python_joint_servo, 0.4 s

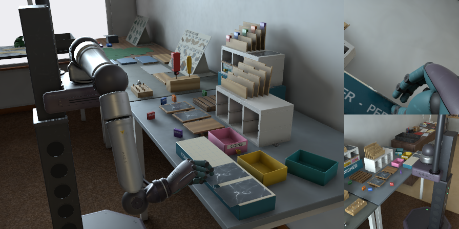R joints 87 94 0 60 -84 -100 27, 321 -485 57, 91 3 -42, 42 1 91, 9, tips 15 35 125, 24 58 126, 6 59 126, -10 41 66, -21 39 60. Torso joints 715. Base. Camera -104 -1332 630, 33 87 -36, 93 -36 -3
arm.servo_j([1.524, 1.635, 0.007, 1.043, -1.464, -1.743, 0.468])
arm.gripper.move(0.009)
arm.move_thumb(0.015, 0.035, 0.125)
arm.move_index(0.024, 0.058, 0.126)
arm.move_middle(0.006, 0.059, 0.126)
arm.move_ring(-0.010, 0.041, 0.066)
arm.move_little(-0.021, 0.039, 0.060)
torso.move(0.715)
base.move(0.000, 0.000, 0.000)

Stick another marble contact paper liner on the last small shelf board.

arm.servo_j([1.524, 1.634, 0.007, 1.043, -1.464, -1.742, 0.469])
arm.gripper.move(0.000)
arm.move_thumb(0.015, 0.041, 0.125)
arm.move_index(0.024, 0.050, 0.126)
arm.move_middle(0.006, 0.052, 0.125)
